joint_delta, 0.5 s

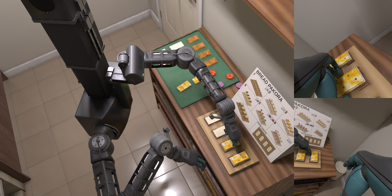R joints 90 68 -58 128 -102 96 -124, 452 -252 1135, 0 0 -100, 100 0 0, 96, tips 15 -12 123, 21 106 124, 4 106 125, -13 107 122. L joints 81 23 -93 74 87 -45 -6, 633 0 858, -1 1 -100, -56 83 1, 37, tips 15 -11 112, 15 -82 113, 6 -44 74, -10 -40 66. Torso joints 283. Base. Camera 541 -691 2404, -23 49 -84, 97 21 -14

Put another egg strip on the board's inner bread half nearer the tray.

R501499501499501502500500 L524714490714505494506501t500500501i500500500m499500499r500500500 T499 B500500500
